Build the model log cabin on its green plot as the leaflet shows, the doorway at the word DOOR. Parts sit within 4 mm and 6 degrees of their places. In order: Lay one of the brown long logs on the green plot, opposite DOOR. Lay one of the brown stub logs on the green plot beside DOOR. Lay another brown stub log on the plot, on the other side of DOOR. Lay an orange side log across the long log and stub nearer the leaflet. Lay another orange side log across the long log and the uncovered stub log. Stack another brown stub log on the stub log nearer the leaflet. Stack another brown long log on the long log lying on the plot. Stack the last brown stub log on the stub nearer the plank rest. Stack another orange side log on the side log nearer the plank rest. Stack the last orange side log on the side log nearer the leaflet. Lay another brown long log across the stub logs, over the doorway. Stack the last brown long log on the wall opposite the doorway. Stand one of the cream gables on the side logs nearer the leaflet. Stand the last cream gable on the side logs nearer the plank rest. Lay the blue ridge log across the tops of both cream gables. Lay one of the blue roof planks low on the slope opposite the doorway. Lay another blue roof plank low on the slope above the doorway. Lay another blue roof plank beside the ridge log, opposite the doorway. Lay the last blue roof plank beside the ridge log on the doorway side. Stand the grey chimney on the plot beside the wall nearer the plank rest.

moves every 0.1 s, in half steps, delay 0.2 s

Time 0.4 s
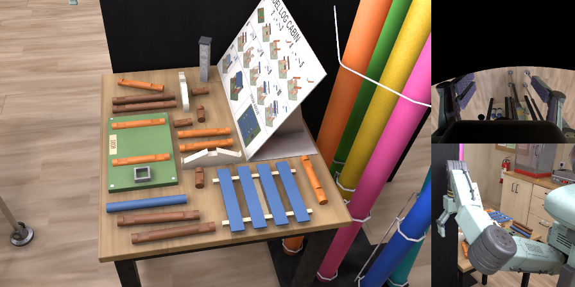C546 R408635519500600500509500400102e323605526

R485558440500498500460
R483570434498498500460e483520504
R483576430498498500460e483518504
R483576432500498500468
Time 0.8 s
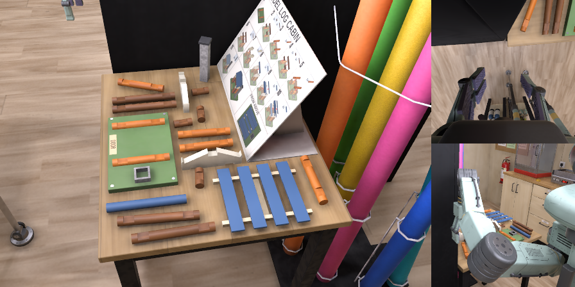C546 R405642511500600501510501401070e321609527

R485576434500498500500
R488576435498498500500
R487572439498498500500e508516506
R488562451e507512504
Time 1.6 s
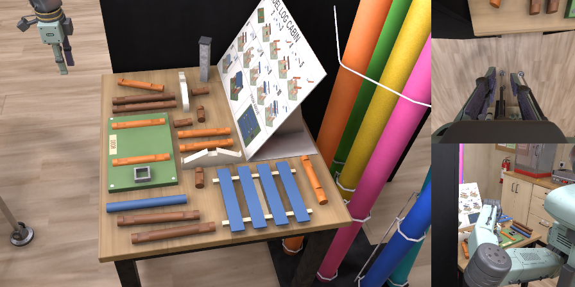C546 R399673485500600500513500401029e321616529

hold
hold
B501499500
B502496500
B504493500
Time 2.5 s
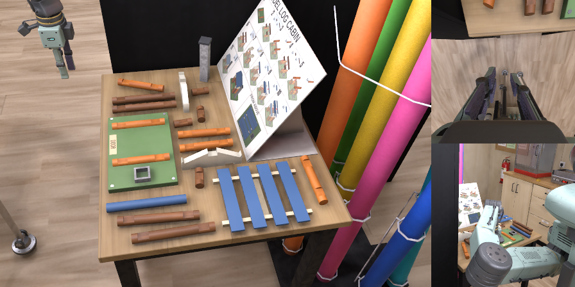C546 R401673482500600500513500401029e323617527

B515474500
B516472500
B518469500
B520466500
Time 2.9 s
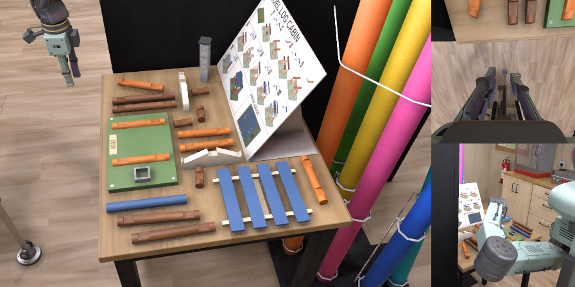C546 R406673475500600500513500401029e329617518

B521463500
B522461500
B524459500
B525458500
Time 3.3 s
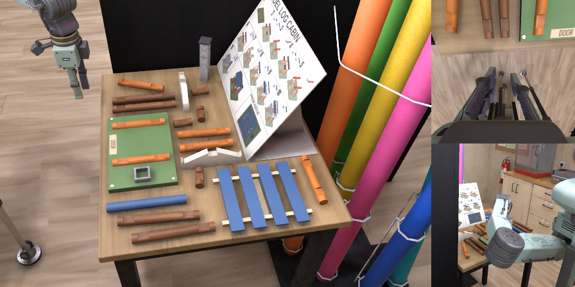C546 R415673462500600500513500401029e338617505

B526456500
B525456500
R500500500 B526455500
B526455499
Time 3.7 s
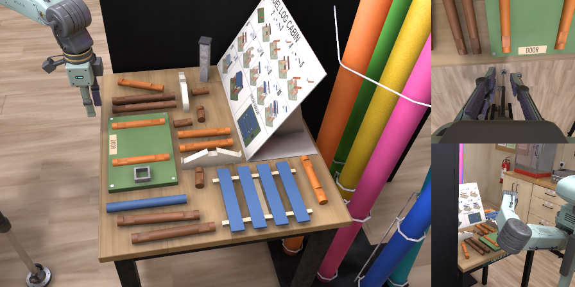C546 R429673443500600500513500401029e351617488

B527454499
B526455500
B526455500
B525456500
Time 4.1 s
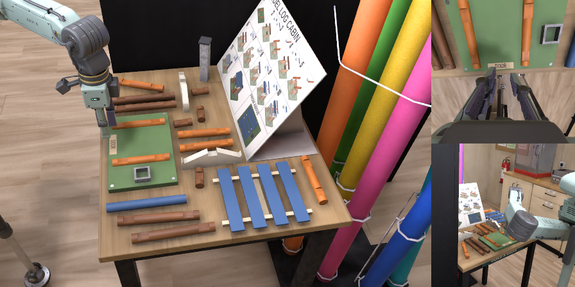C546 R440673427500600500513500401029e364617470

B524458500
B523459500
B522462500
B521463500
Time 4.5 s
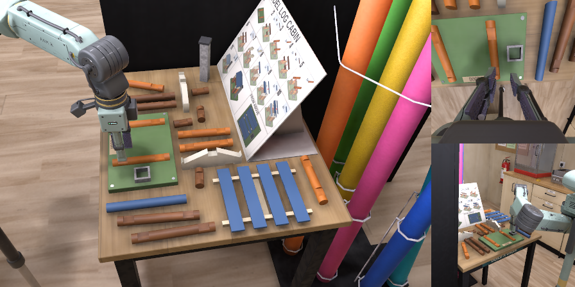C546 R455673407500600500513500401029e376617452

B520465500
B519468500
B517471500
B515474500
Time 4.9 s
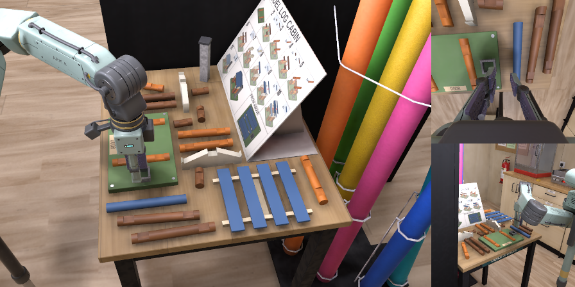C546 R465673392500600500513500401029e387616437

B513478500
B511482500
B509485500
B506488500
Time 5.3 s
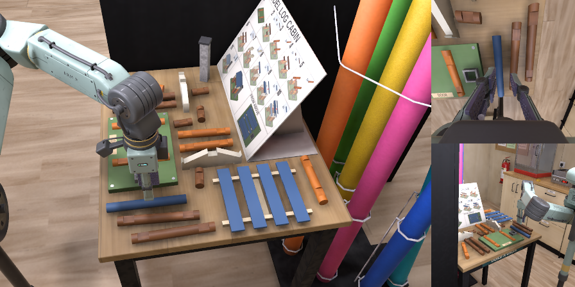C546 R473673381500600500513500401029e394616426

B504492500
B502496500
hold
hold
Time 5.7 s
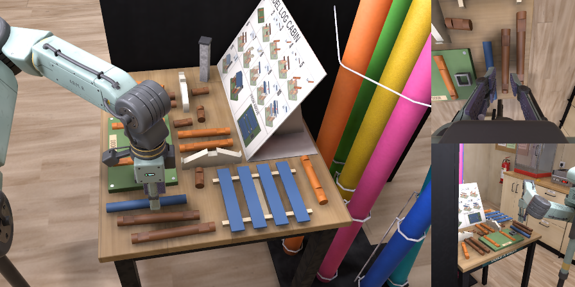C546 R476673377500600500513500401029e398616421

hold
hold
R503512495
R506522492
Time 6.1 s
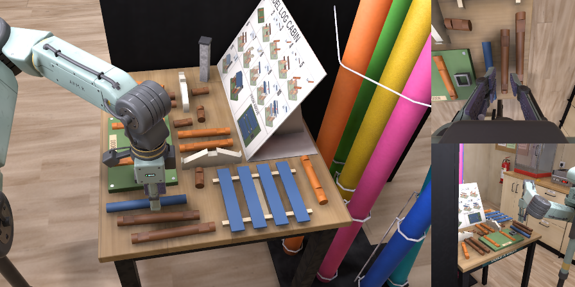C546 R476673376500600500513500401029e398617421

R505520495
R501520498
R500542500
R500568500
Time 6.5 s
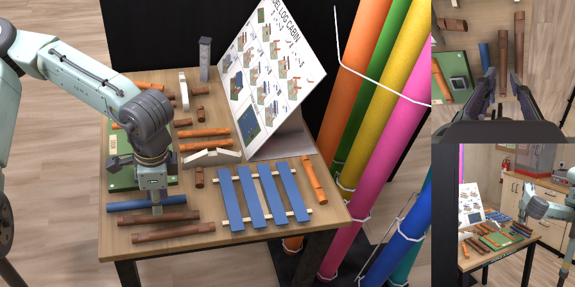C546 R477677375500600500513500401029e400618422

R500562500e503522505
R498538500
R498516500
R500506500
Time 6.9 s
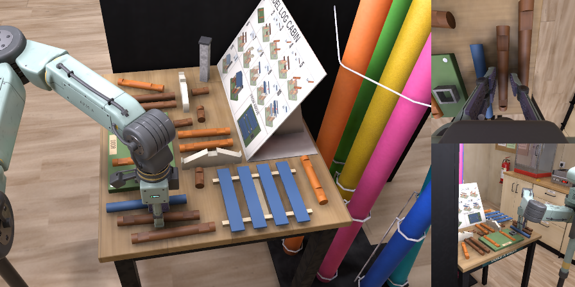C546 R477689375500600500513500401029e401623423

hold
hold
R500500500500498500471
hold
R500500500500500500500
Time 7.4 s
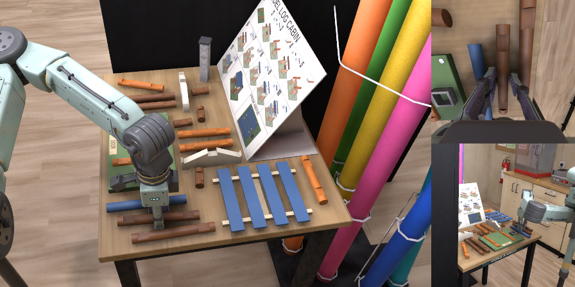C546 R477690375500600500513500401029e401623423

hold
hold
hold
hold
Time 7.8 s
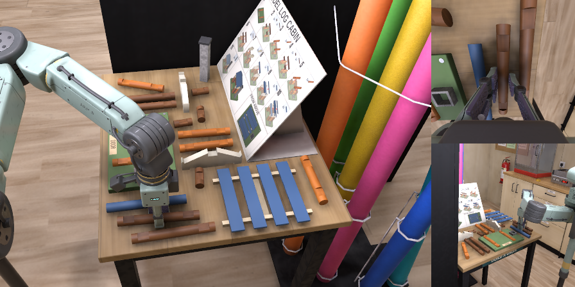C546 R477690375500600500513500401021e401623423

hold
R500496500
R500478500500504500500
R500458506500512500500
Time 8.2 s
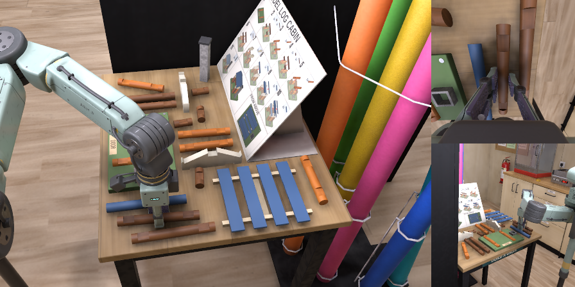C546 R477690375500600500513500401020e401623423

R497442530500530500500
R493434553500546500500
R490444577500558500500e455510495
R489462589500564502500e458518496
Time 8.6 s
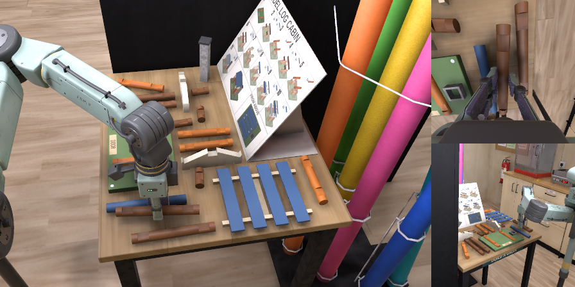C546 R477684376500600500507500400020e398622423

R490480591500564502500e465528499
R490490591502566500500e470528497
R490496591502568500500e467500492
R489500589502566500500e471494491
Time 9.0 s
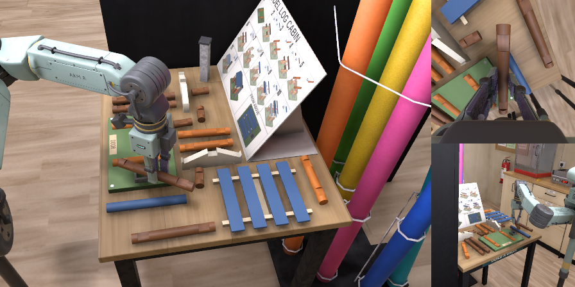C546 R475674393500600499464499407020e389626422

R488504594502566500500e480506495
R487510596502566500500e480498493
R487520598502564500500e486500495
R488530594502558500500e492518500
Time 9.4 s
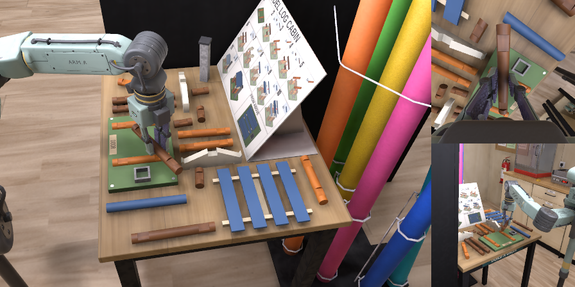C546 R472673415500600499421500439020e383628420

R494540565502544500500e497526503
R498542532502526500500
R500526510502512500500
R500510502
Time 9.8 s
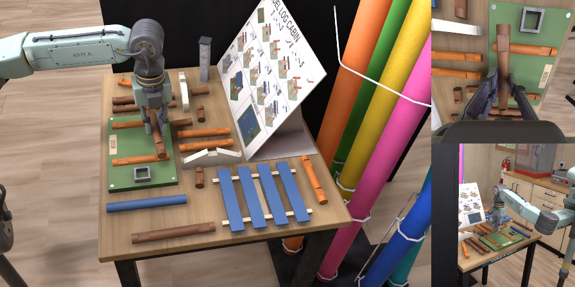C546 R470679433500600499403500475020e381630420

hold
hold
R500508498
R500516498
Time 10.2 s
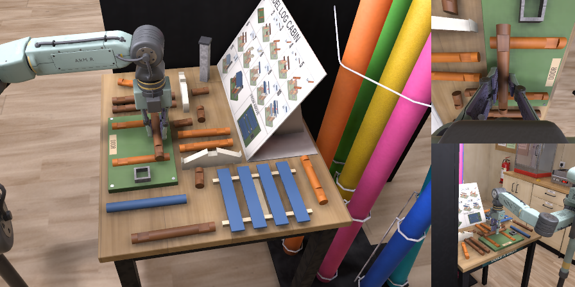C546 R469682434500600500402500481020e381632420

R500518500
R500514502
R500508500
R500504500500500500510
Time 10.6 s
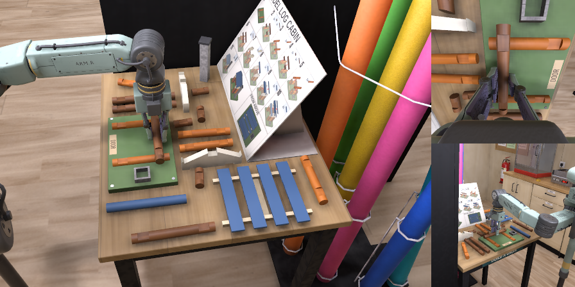C546 R469685434500600500402500481020e381634420

R500500500500500500507
hold
R500500500
hold
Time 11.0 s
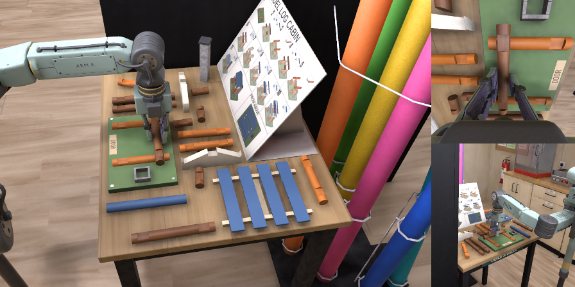C546 R469686434500600500402500481021e381635420

hold
R502484500
R505464495500502502500
R520450481e526466504
R536450464499504504503e543462508
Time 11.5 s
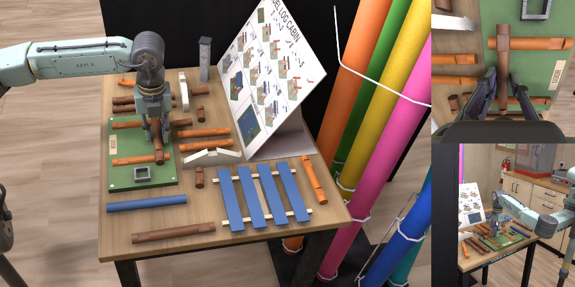C546 R469685434500600500402500481027e381634420

R553460448499506504503e558466510
R565472436499508504500
R572480433499508504500
R572484433499508504500
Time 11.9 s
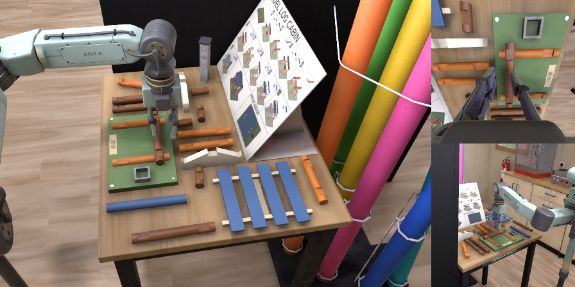C546 R477675427498600500401498483030e389627422

R570490433499506504500e581480502
R563500437499506504500
R547526449499506502500
R531550466499506502500
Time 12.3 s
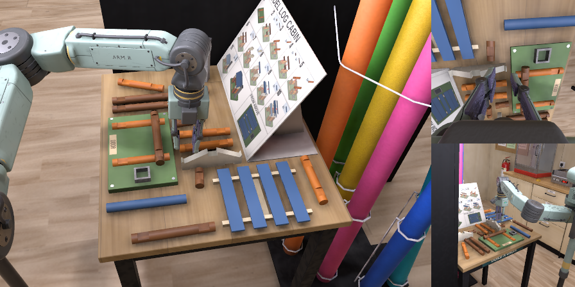C546 R492672413494600500401494489030e406623424

R512554483
R502544493e505518503
R498524499e496506501
R500508500
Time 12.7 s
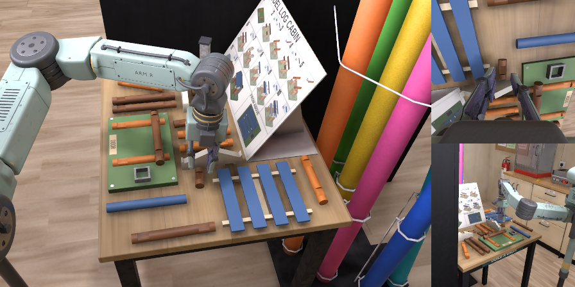C546 R499680405492600499401492493030e416627424

R500500500
hold
R500502500
R500514500500502500500
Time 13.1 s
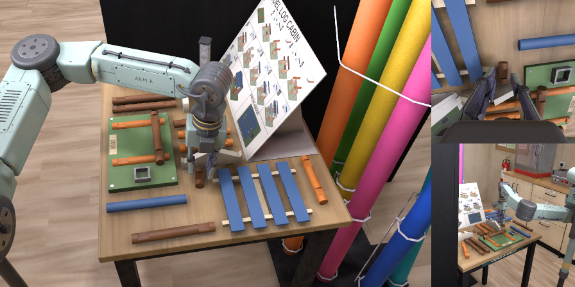C546 R499683405492600499401492493030e416627424

R498528500
R496532501500502500500
R496528501
R498518500
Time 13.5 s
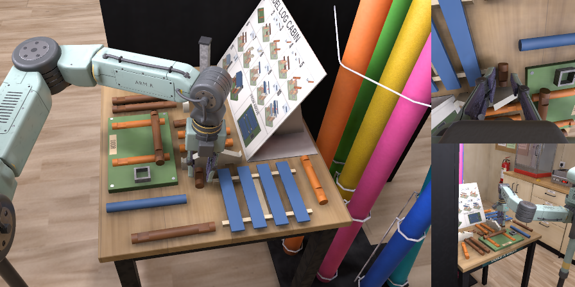C546 R499687405492600499401492494030e415629424

hold
R502500500
hold
R500500500500500500470
hold
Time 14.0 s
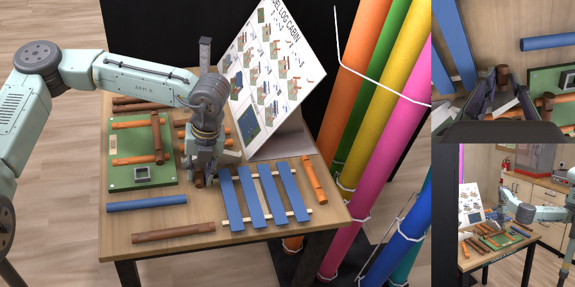C546 R498690405492600499400492494030e415632425

hold
hold
hold
hold
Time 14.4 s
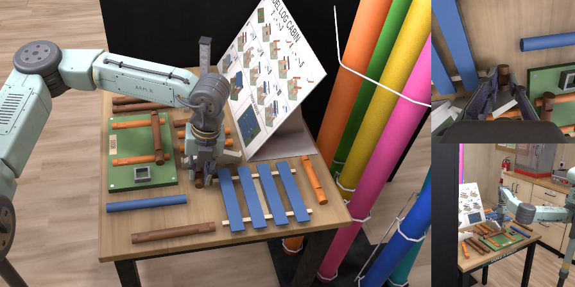C546 R498690405492600499400492494021e415632425

hold
hold
hold
Re500518502
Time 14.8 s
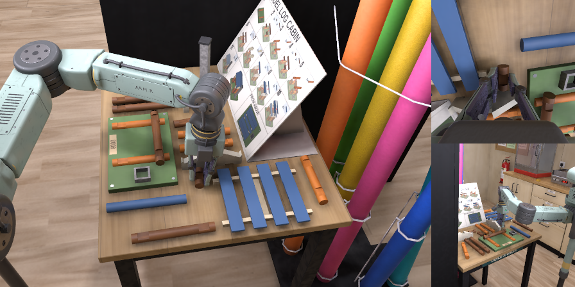C546 R498690405492600499400492494021e415632425

Re505546505
Re507560504
hold
R500500500e510564498
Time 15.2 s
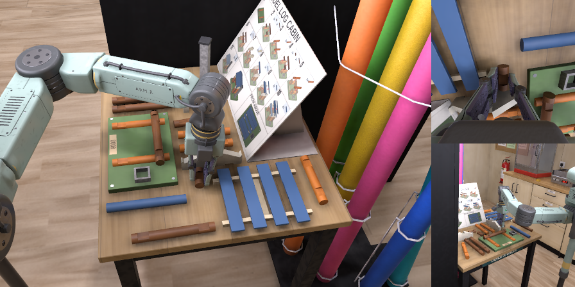C546 R498690405492600499400492494020e415636425

R502488500e510540498
R502472500e503484503
R502446501e498422500
R502430500e499406496
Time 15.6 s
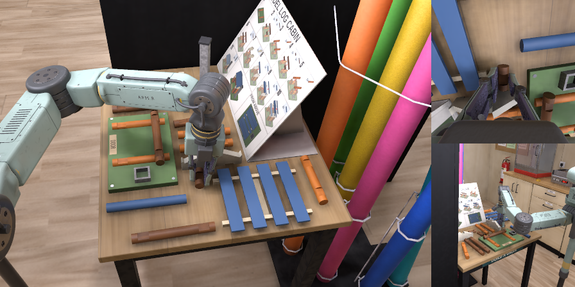C546 R498689405492600499400492494020e417647425

R489428505500498500500e477396491
R465442509500496498500e456420490
R435464514500494498500e429466495
R414482517500494498500e411508500
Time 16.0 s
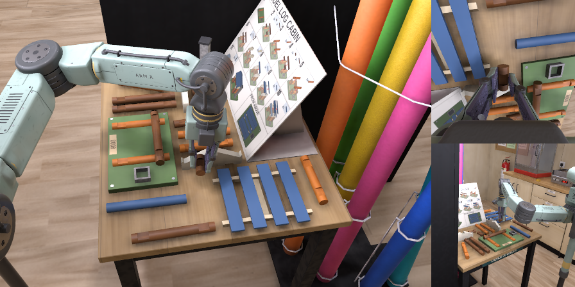C546 R498676405492600500401492494020e416628424

R402500518498492500500e400522496
R402508520498492500500e396520489
R400514519500492500500e394522481
R400516519500492500500e395524475
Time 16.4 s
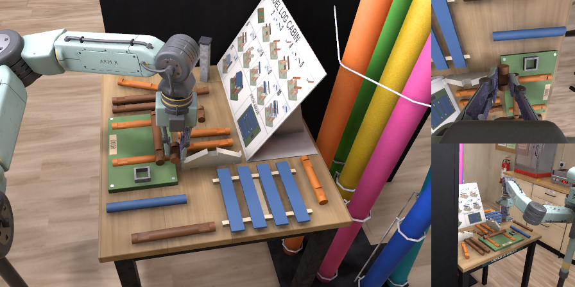C546 R484671408494600500401494490020e397626423

R408522519500492500500e400524469
R412528518500494500500e407530466
R435532512500496500500e433530471
R463532507e463538484
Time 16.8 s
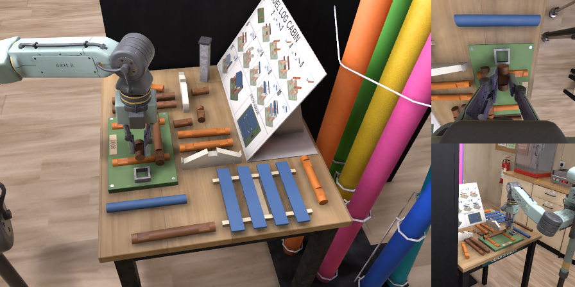C546 R463674412495600499401495484020e375631418

R484526504e486532495
Re498516500
hold
R500498500
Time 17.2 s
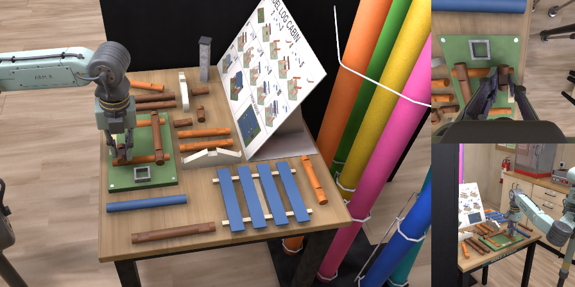C546 R451681414496600499402495481020e365638414

R500500500
R500506500
R500514500500498500500
R500516500
R500516500
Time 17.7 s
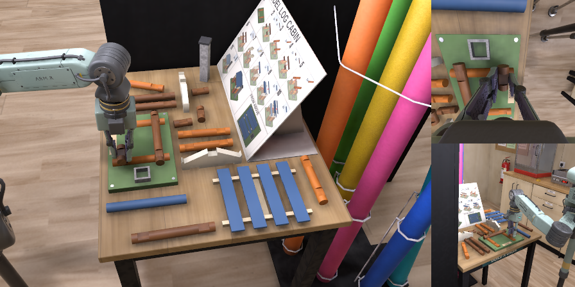C546 R451681414495600499402495481020e365639414

R500512500
R500506500500500500510
R500502500500500500504
hold
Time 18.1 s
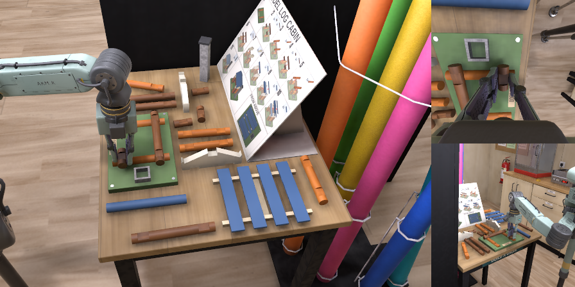C546 R451685414495600499402495480020e365641414

hold
hold
hold
R505484503500496500500e502466500
R513466509500490500500e506430499
